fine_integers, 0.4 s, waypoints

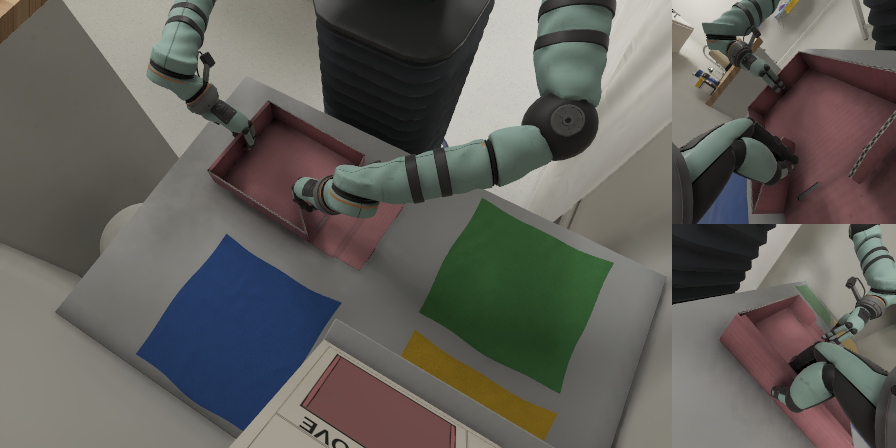R 405 -159 827, 0 1 -100, 0 100 1, 3, tips 12 34 102, 16 50 105, 2 49 105. L 464 54 844, 0 0 -100, -5 100 0, 0, tips 10 -38 102, 19 -41 105, 3 -42 106. Base. Camera 718 282 1598, -30 -21 -93, -51 86 -3
40504,-15931,82705,-63,31404,86,298,1181,3378,10244,1578,4957,10477,213,4916,10478,46436,5361,84431,-707,31388,27,0,1003,-3773,10180,1890,-4076,10512,260,-4229,10566,0,0,0

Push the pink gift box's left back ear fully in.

40520,-15965,82559,-61,31409,58,16,1401,6179,8645,1683,2848,9472,397,3581,9790,47072,4060,84429,-705,31382,11,39,1010,-3815,10110,1836,-3968,10408,241,-4076,10481,9,4,0
